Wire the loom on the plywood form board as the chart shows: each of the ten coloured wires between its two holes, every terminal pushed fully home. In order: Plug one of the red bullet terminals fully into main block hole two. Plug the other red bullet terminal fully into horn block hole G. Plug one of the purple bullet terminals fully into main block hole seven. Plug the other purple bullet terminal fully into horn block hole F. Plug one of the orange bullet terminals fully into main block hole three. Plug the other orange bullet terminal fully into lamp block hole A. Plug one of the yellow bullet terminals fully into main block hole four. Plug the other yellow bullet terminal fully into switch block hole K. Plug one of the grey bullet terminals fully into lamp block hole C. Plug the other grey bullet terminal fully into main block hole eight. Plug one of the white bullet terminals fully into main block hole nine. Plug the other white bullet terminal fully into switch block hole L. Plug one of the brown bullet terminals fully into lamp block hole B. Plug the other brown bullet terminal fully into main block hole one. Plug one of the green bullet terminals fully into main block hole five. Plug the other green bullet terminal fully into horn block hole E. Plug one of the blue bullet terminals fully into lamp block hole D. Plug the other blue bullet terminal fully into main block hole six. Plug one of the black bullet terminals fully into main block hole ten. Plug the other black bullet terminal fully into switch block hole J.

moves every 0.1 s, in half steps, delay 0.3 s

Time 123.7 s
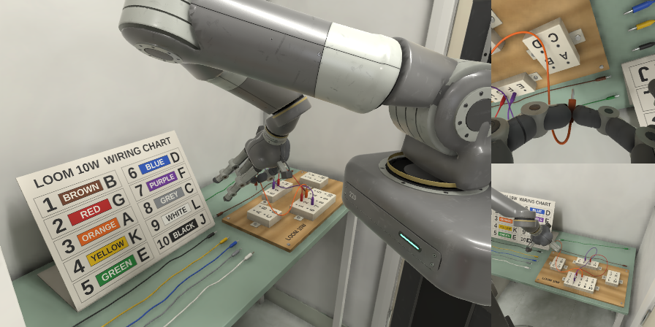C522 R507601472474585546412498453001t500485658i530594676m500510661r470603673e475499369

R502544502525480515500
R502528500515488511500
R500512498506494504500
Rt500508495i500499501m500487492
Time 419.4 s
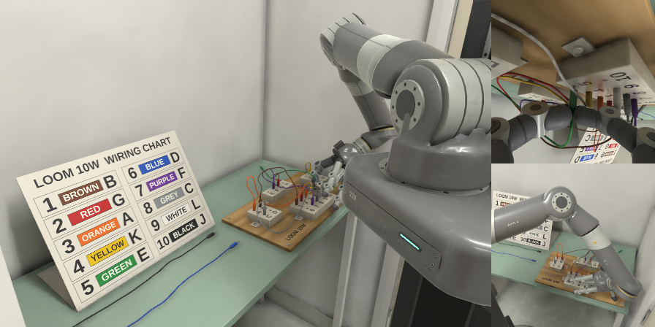C522 R557620509424564490516504401001t500487658i530619662m500511660r470619662e558508466

R496514498e494514502
R496518498
R496520498
R500522498
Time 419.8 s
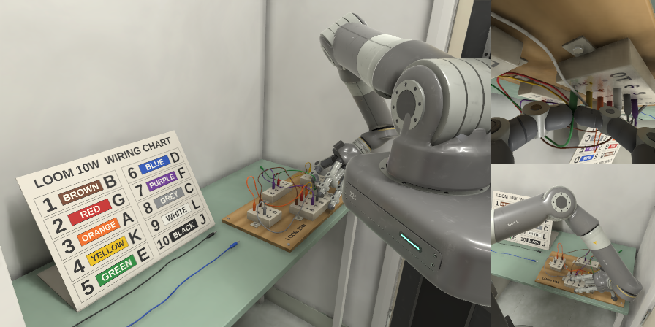C522 R557620508424564490516504401001t500487658i530608670m500511660r470608670e558508466

R500524498
R500526496
R500524494
hold
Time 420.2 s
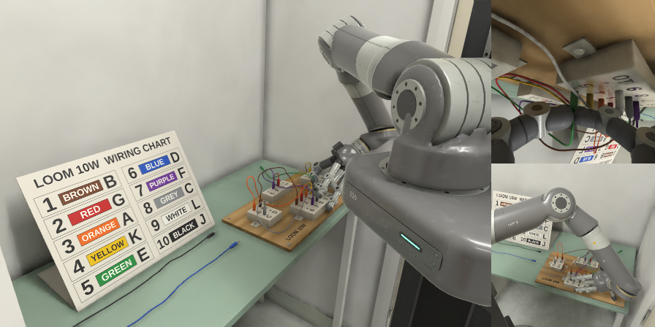C522 R556621509424564490517504401000t500488657i530606671m500510659r470606671e558510466

hold
R498524494
R496528494
hold
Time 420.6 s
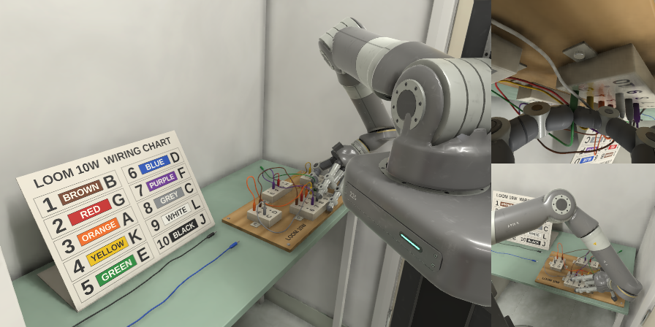C522 R556622509424564488517503401000t500488657i530606671m500510659r470606671e558510466

hold
hold
R496514496t500516491i500504497m500475483r500504497
R496504498t500507496i500510493m500487492r500510493
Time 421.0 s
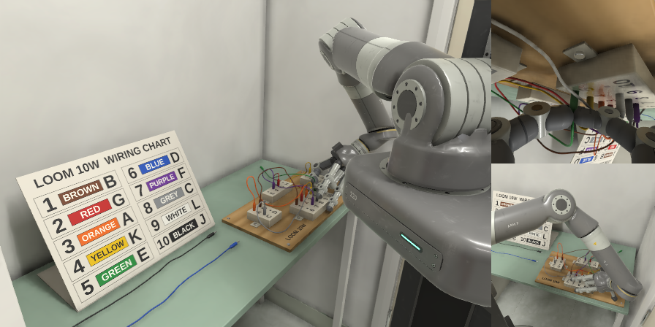C522 R556622509424564488517503402000t500488656i530606671m500510659r470606671e558510466

R496502498t500497500i500517487m500502499r500517487
R494498496t500493501m500507501
R486480491t500492501i500509492m500508501r500509492
R479460487t500493502i500505495m500509502r500505495
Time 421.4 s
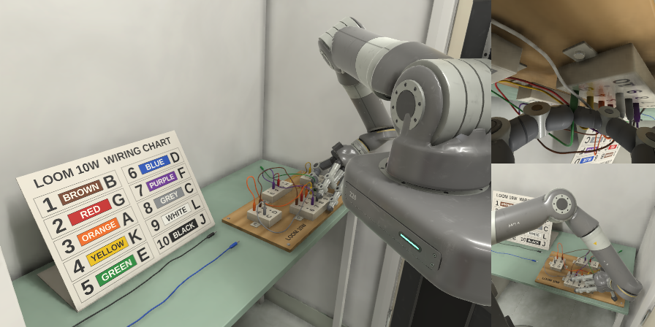C522 R556621509424564489517503401000t500487657i530613667m500510659r470613667e558510466

R476450491502496494500t500497501m500508502
R476450499501490486500m500506501
R473452508501482480500t500501500m500502501
R473454514503478476500m500498500
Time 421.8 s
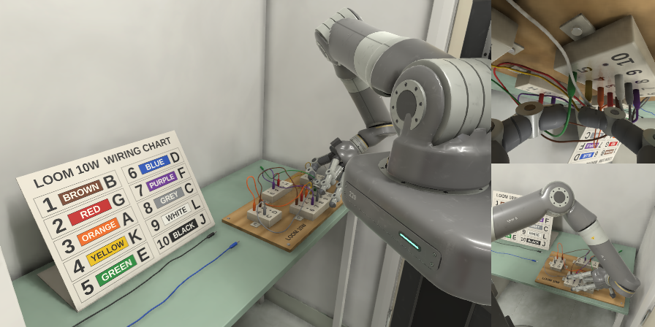C522 R553614507425565489518504402015t500480658i530623658m500518660r470623658e553502464

R473456520505476474500
R475458525505476474500
R474462531507478474500
R472466534509478475500m500499500
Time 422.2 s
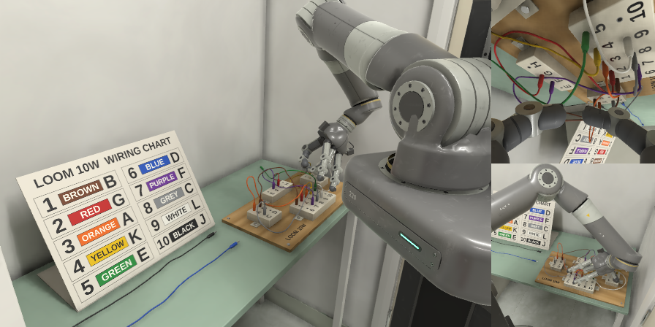C522 R548604510439577481533502406015t500481658i530624657m500519660r470624657e540495459

R470468536509476475500
R472472538509476475500
R474476543511476475500
R474478543513476477500e459518484
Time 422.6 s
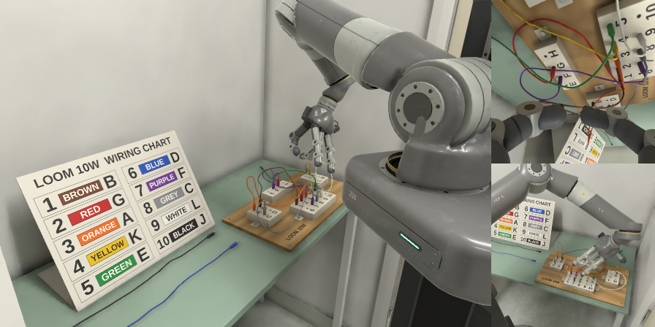C522 R542596517459588477549500413013t500481658i530624657m500517660r470624657e529493454

R473482545515476479500e461522484
R473484547517476479500
R473488547517478479500
R473492549517478479500
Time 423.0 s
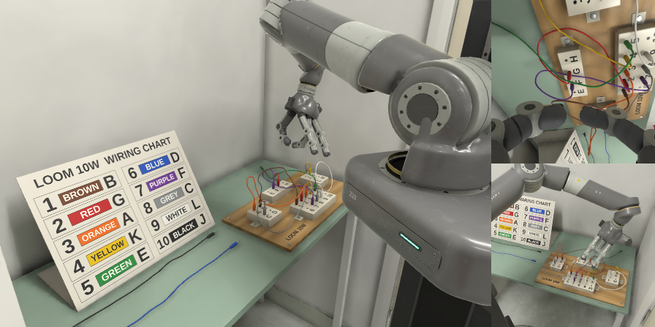C522 R537592526480596480564498424013t500481658i530624657m500517660r470624657e520496450

R473496549519476479500
R475500549521476481500
R477504549521476483500
R477508549521474483500
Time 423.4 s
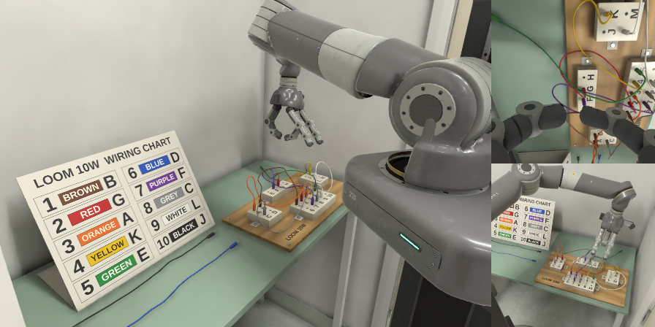C522 R531590537498600491577496436013t500481658i530624657m500517660r470624657e515502448

R477516549523474483500
R479522547525476483500
R481526545525476485500
R483530543525476487500
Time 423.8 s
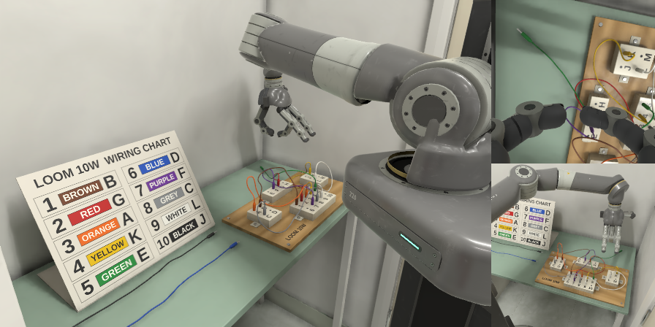C522 R526591548511599507587494451013t500481658i530624657m500517660r470624657e509509446

R486538537527476488500
R486544533527474490500
R488546529527474492500
R495550524527474492500
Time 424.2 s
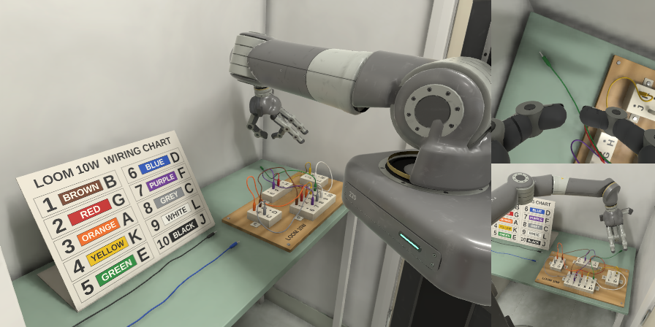C522 R522598558518595527594492467013t500481658i530624657m500517660r470624657e503518442

R495552518529474492500e464558458
R495554516528476494500e470560458
R499556512528476496500e478554467
R504556508528476498500e482548467
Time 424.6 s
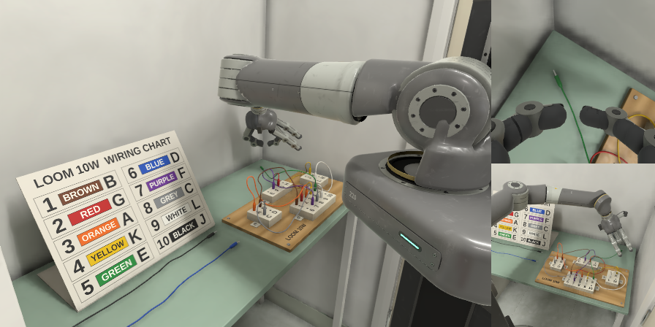C522 R519608564516586548598490486013t500481658i530624657m500517660r470624657e497529435

R504550502522480497500e489548475
R506544500516486499500e497544482
R506528500e500526492
R506510498504498500500e500510498
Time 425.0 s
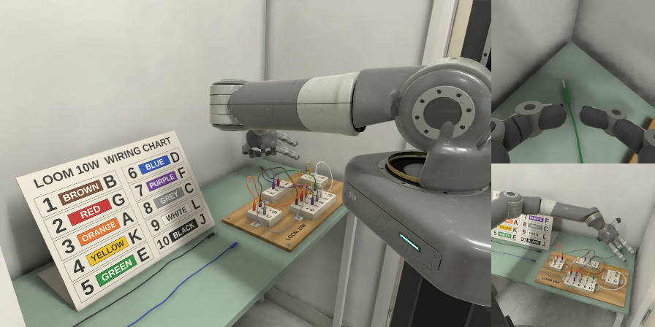C522 R518620567508576565599488501013t500481658i530624657m500517660r470624657e493540429

R500500500502500500500
hold
hold
R502500498
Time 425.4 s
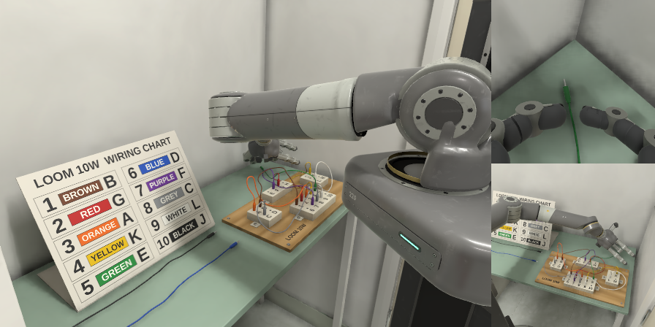C522 R518623567506573569599488504013t500481658i530624657m500517660r470624657e493543428

hold
R500502504
R499510510
R501522520
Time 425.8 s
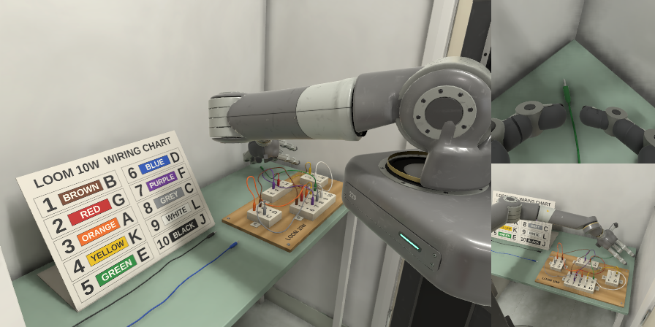C522 R519623567506573569599488504013t500481658i530624657m500517660r470624657e493544427

R502532532
R500536534
R501534526500500500500
R499526516
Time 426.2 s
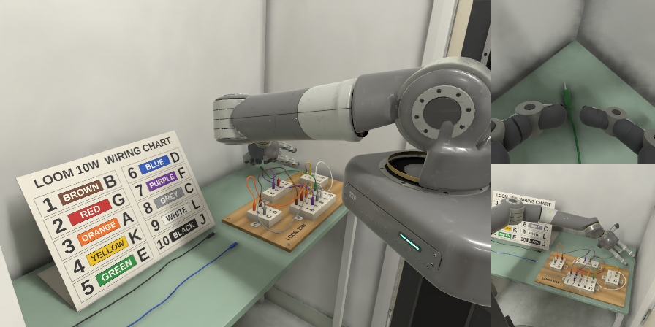C522 R518627571506573568599488504013t500481658i530624657m500517660r470624657e498546432

R500518506
R498512502
R500508500
hold
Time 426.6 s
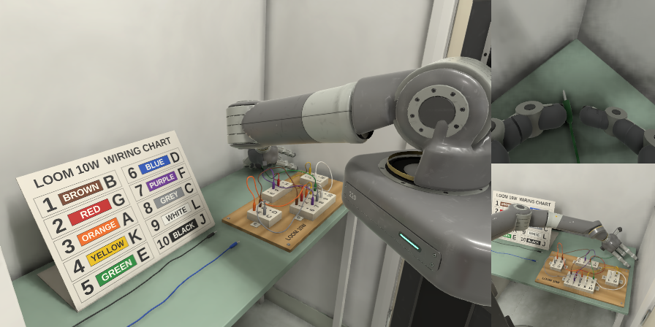C522 R518634575506573568599488504013t500481658i530624657m500517660r470624657e503550436

hold
Rt500504501m500495500
hold
Rm500495500
Rt500504500m500495500
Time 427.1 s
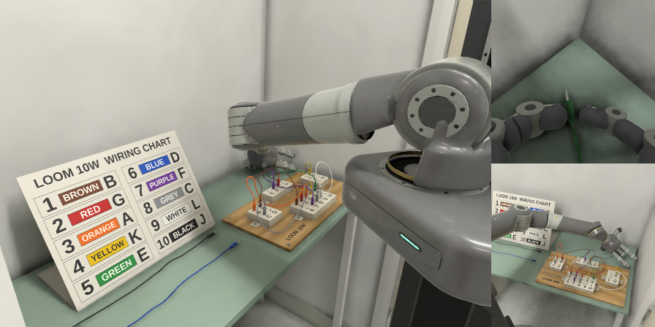C522 R518634576506573568599488504011t500482657i530624657m500516660r470625657e503550436

Rm500495500
Rt500504500m500495500
Rt500501499i500498502m500495497r500498502
Rt500505496i500495505m500490493r500495505
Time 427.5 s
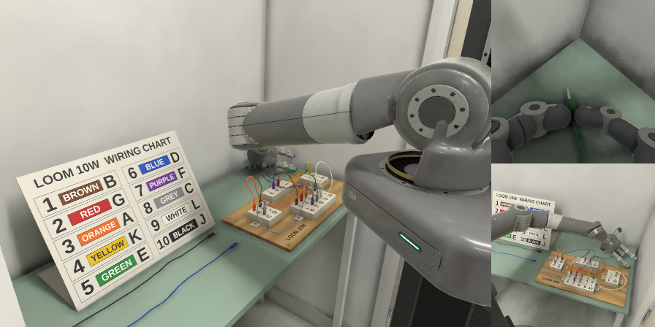C522 R518634575506573568599488504002t500486658i530624657m500511661r470625657e503550436

Rt500507495i500493506m500486490r500493506
Ri500492506r500493506
R502504498t500509495i500492506m500485491r500492506
R502500500i500492506m500486492r500492506
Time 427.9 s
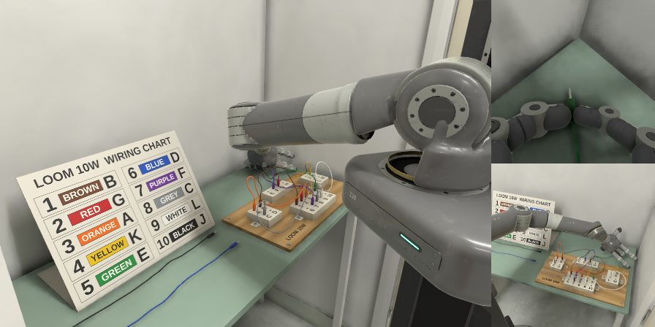C522 R518634575506573568599488504002t500485658i530621660m500510660r470623659e503550436

R500494500t500510494i500492505
R500484500i500492505r500492506
R500474500i500492505r500492506
R500466500t500509495i500492505m500488494r500492505
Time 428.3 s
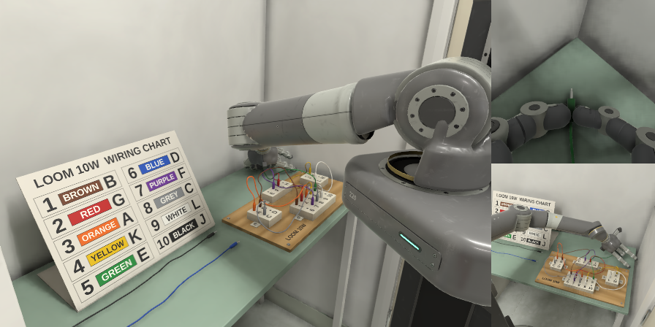C522 R519633575507573568599487504001t500485658i530611668m500510660r470618663e502550436

R498468500t500506496i500492505m500493496r500492505
R498476500t500505497i500493503m500494497r500492505
R498484500i500496502r500492505
Ri500497501r500492505
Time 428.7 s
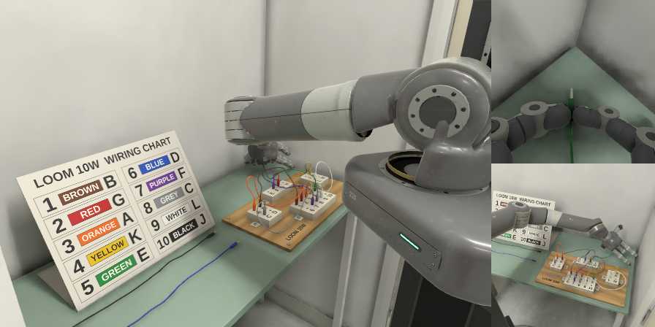C522 R518627575506573568599488504001t500485658i530601674m500510660r470608669e501546435

R502498498i500497501r500494503
hold
hold
Rr500498501
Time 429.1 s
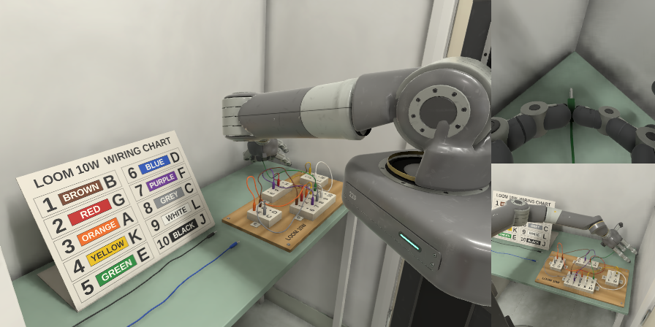C522 R518625575506573568599488504001t500485658i530596676m500510660r470599675e500545435

R502498500498502500500m500493497r500497501
R506482494494514500500t500506496m500493496
R511464489488528501500m500492496
R511456485484534501500t500507496m500491495
R515456485484536503500t500508495m500489494
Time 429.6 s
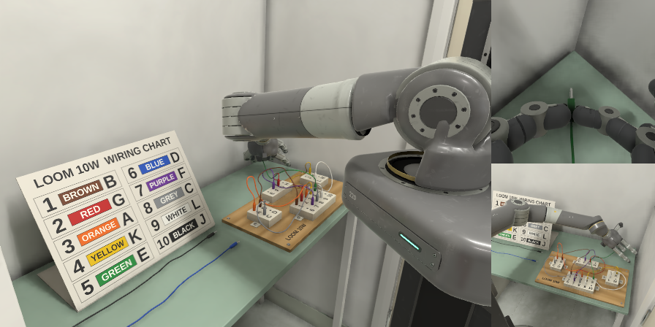C522 R519625575507574567599488502001t500485658i530594676m500510661r470595676e500544435

R515456485484534503500t500509495m500488493
R513454483484534505500t500510494m500486492
R513456481484534505500t500511493m500484491
R511456481484534505500t500512493m500483490
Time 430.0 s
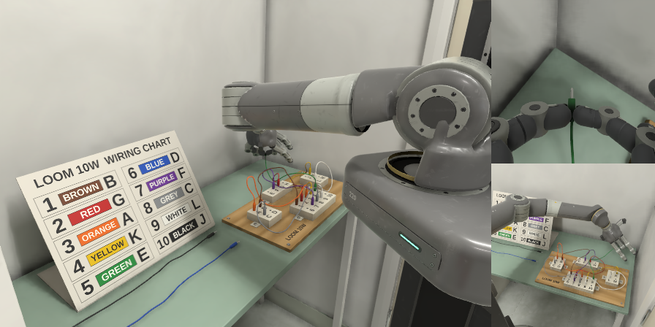C522 R522616572521581555597489479001t500486658i530594676m500510661r470594677e501537438

R511456481484536507500
R511456479485536509500m500483489
R509456478485534509500t500511492
R507458476485534509500
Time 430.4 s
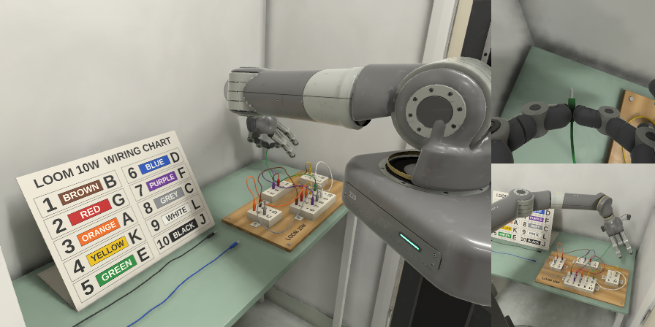C522 R524607567530587539589489456001t500486658i530594676m500510661r470594677e505529443

R507458476487534511500
R505458474487534513500
R506458472487534513500
R506460472489534513500
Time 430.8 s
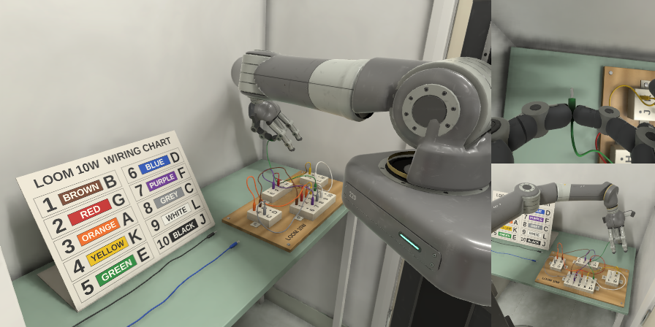C522 R527598562532592522575490435001t500486658i530594676m500510661r470594677e512522449

R504462472489534513500
R504462470489534515500
R502462468491534516500
R502462466493534516500
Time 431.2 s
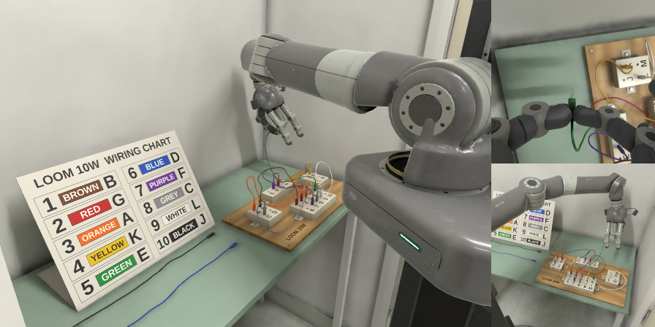C522 R528589556526596508558491419001t500486658i530594676m500510661r470594677e518514453

R498464464493532516500
R500466464493532516500
R500468464495534516500
R498470464497534516500
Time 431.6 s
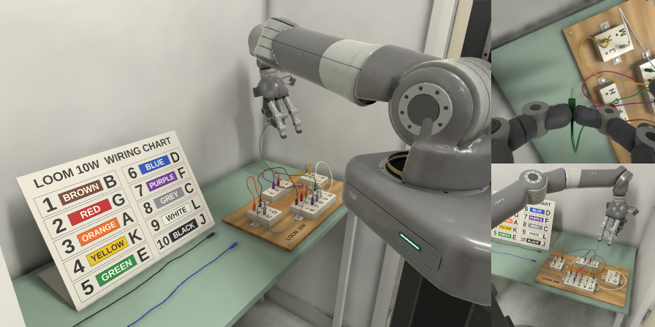C522 R528581549516599497536491407001t500486658i530594676m500510661r470594677e519505452

R496472462497532516500
R496474460497532518500t500510493m500485491
R494476458499534516500t500511493m500483490
R494478458501534516500t500510493m500485491e476460465
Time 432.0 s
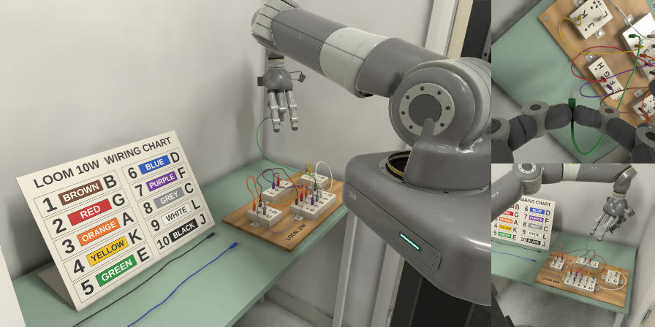C522 R528574541502600492513492401001t500486658i530594676m500510661r470594677e517495448

R493482455501532516500t500511493m500483490
R493488455501532514500t500511492m500483489
R491494455503532514500
R491500453505532514500
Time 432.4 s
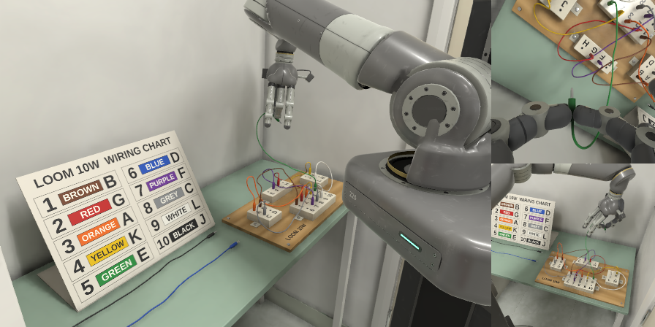C522 R526570532487599494488493401001t500486659i530594676m500510661r470594677e512486440

R491506453505532514500
R488512457505532514500
R488520461507532514500
R488526463509532513500
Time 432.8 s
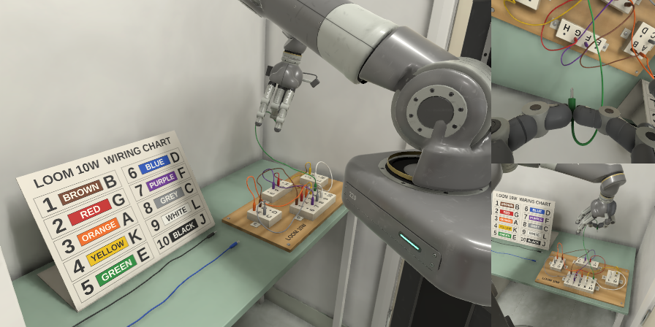C522 R524569522475597502464493407001t500486658i530594676m500510661r470594677e506478429

R490532467509532513500
R492536471509532513500
R493540476509534511500e472506466
R491540477511534511500e470512466
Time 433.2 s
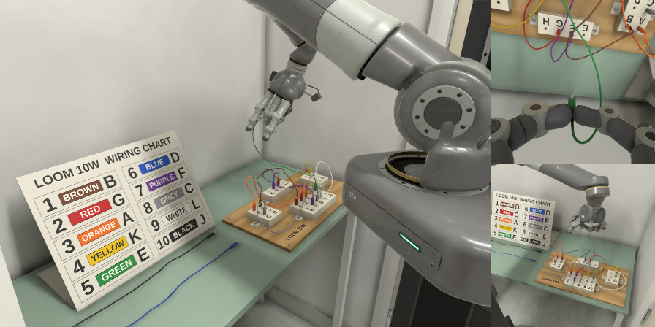C522 R521574514467593515443494418001t500486658i530594676m500510661r470594677e501474420

R491542479514532509500
R495544484514532509500
R497546486514532509500
R497546488514532507500
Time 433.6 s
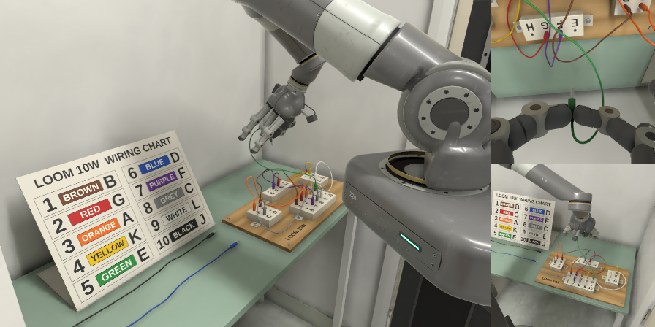C522 R519582509465588532425494435001t500486658i530594676m500510661r470594677e495476413

R495546490514532505500e464536468
R496546492516532505500e462546468
R496546494516532505500e460552464
R498546494516532503500e460558460
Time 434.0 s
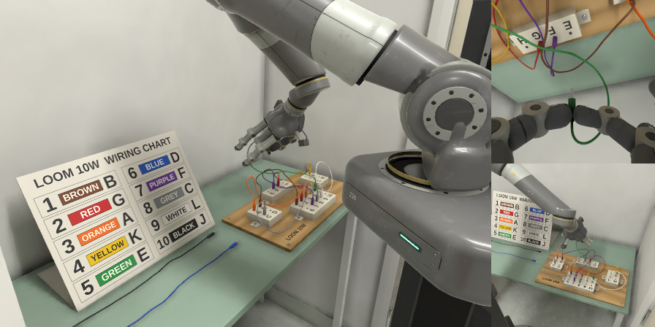C522 R519592506470582548411494454001t500486658i530594676m500510661r470594677e489481407

R498548496516532503500
R496548496518534503500
R496546498518534501500
R498544498516530499500
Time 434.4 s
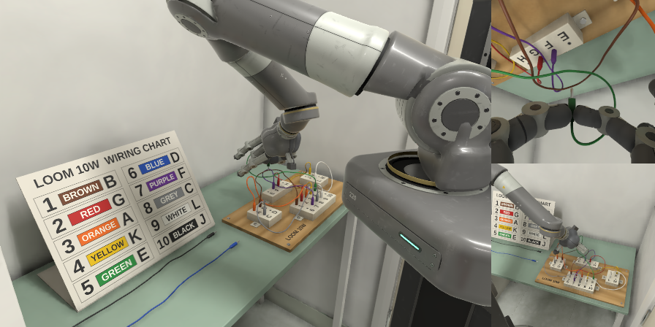C522 R519602505481575563403495477001t500486658i530594676m500510661r470594677e481493399

R498528498510518499500t500512493m500481488
R498510500
Rt500510494m500483490
Rt500507495i500499501m500488493r500499500
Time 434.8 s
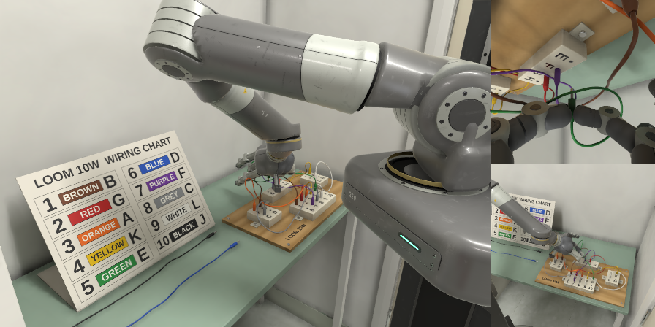C522 R519612505497567574400495500001t500486658i530594676m500510661r470594677e475508388

Rt500506496i500499500m500490494
hold
R500510500500500498500r500501500
R500522500500500496500i500501500
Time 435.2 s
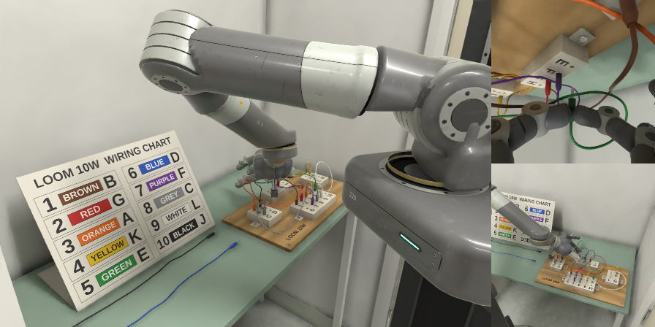C522 R519612505498566575400496501001t500486659i530594677m500510661r470593677e475508388

R498528500500500496500
R498526500502500496500
R500520500
R498514500
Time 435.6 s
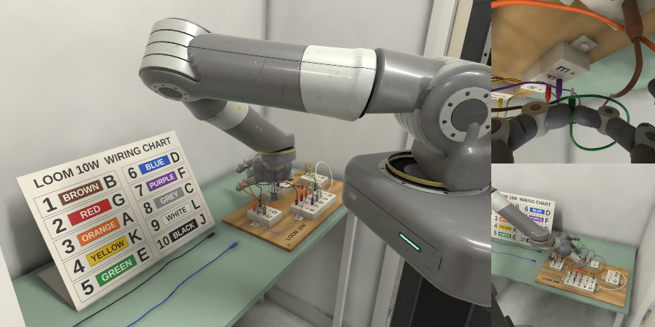C522 R519616505499566575400498501001t500486659i530594676m500510661r470594677e474512387

R500508500
R500506500
R500504500
R500504500
